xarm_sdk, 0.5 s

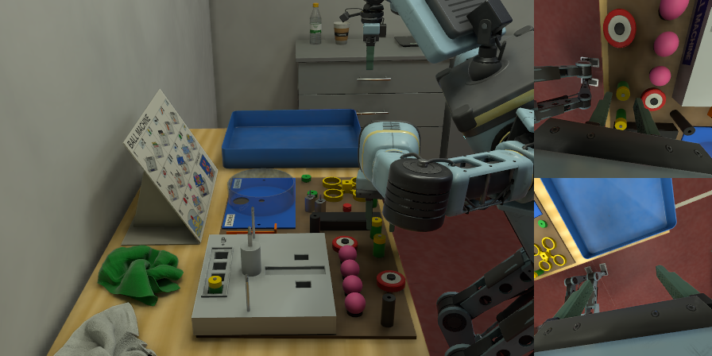R 380 -486 294, 0 0 -100, 0 -100 0, 110. L 349 177 90, 0 0 -100, 100 -8 0, 39. Base. Camera 408 1302 728, 15 -89 -42, -99 -16 -3
right.set_servo_cartesian([379.7, -486.5, 294.4, -180.0, 0.0, 0.0])
right.set_gripper_position(850)
left.set_servo_cartesian([349.1, 177.1, 89.6, -179.9, -0.1, 85.3])
left.set_gripper_position(299)
base.move(0.0, 0.0, 0.0)

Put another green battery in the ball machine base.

right.set_servo_cartesian([379.9, -486.2, 294.2, -180.0, 0.0, 0.0])
left.set_servo_cartesian([349.5, 177.3, 52.9, -179.7, -0.1, 85.4])
